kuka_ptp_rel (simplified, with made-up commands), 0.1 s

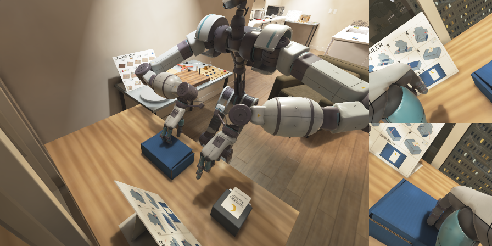R joints 76 34 -78 128 24 -96 81, 560 8 109, -1 0 -100, 100 2 -1, 49, tips 22 26 152, 30 95 154, 6 97 154. L joints 93 71 -88 129 40 -65 70, 609 281 156, 0 0 -100, -100 -1 0, 78, tips 21 9 153, 21 -125 154, 9 -55 93. Torso joints 487. Base. Camera 1031 522 751, -57 -54 -62, -70 71 4

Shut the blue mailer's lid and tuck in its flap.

R: GRIP(37.7)
R: SET_thumb({thumb_x 0.0, thumb_y 2.1, thumb_z -0.2})
R: SET_index({index_x 0.0, index_y -2.0, index_z -0.1})
R: SET_middle({middle_x 0.0, middle_y -1.5, middle_z -0.1})
L: GRIP(78.5)
